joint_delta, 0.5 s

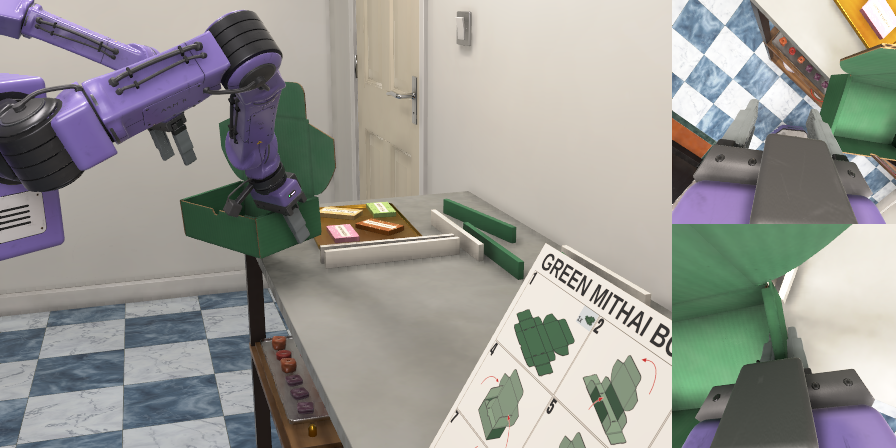R joints 117 26 42 97 -87 -51 93, 603 -156 88, 48 -3 -88, -5 -100 0, 13. L joints 135 29 38 97 -52 -59 63, 590 184 202, 35 -1 -94, -4 -100 0, 70. Torso joints 757. Base. Camera -462 -1247 539, 70 66 -27, 68 -74 -3

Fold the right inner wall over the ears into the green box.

R499502501500499504499491 L498499500498501499499500 B617500498
